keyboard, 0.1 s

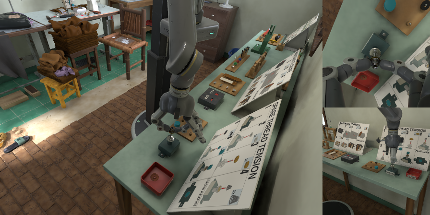R 79 502 462, 0 100 0, 100 0 -9, 16, tips 0 -23 158, 30 105 171, 0 17 161, -30 110 169. Camera 603, 5 65 76, 100 -8 0

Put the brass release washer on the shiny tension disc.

> f1 x15
